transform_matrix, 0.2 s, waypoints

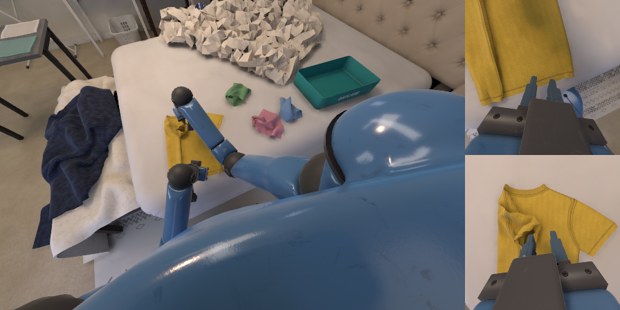R 668 -67 85, 40 2 -92, 6 -100 0, 32. L 385 -27 56, 36 -26 -89, -58 -81 0, 25. Base. Camera 88 -29 691, 42 -22 -88, -45 -89 0
right matrix: 0.916 0.062 0.397 0.668 0.059 -0.998 0.021 -0.067 0.397 0.004 -0.918 0.085; gripper: 0.032
left matrix: 0.727 -0.582 0.363 0.385 -0.520 -0.813 -0.263 -0.027 0.448 0.002 -0.894 0.056; gripper: 0.025
base: 0.000 0.000 0.000

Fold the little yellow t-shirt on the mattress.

right matrix: 0.910 0.132 0.394 0.668 0.122 -0.991 0.048 -0.022 0.397 0.004 -0.918 0.075
left matrix: 0.676 -0.659 0.329 0.384 -0.590 -0.752 -0.293 -0.033 0.441 0.004 -0.897 0.056
base: -0.001 0.000 0.000
